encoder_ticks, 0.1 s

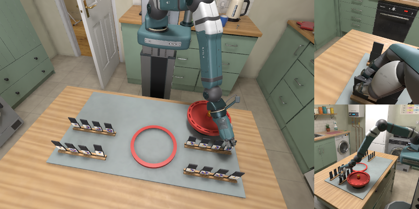R joints -35 65 86 -19 47, 603 428 895, 0 54 -84, 100 -1 0, 2, tips 15 36 125, 22 53 126, 4 54 126. Torso joints 764. Base. Camera 1002 129 1479, -69 -7 -72, -15 99 5
1647,2789,3029,1831,2582,2,15,36,125,22,53,126,4,54,126,764,0,0,2048

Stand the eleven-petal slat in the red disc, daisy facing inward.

1646,2774,3039,1836,2583,0,15,40,123,21,48,124,4,53,125,764,0,0,2048
